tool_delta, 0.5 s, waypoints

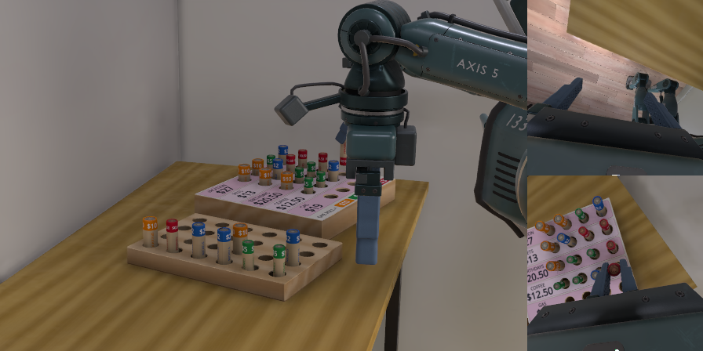R 177 450 1830, -38 87 30, 62 -1 79, 18. L 111 318 873, 0 100 0, 13 0 99, 110. Base. Camera 583, 0 28 96, 100 0 0

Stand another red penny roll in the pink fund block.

R489500523500500500482 L500500500 B500500500
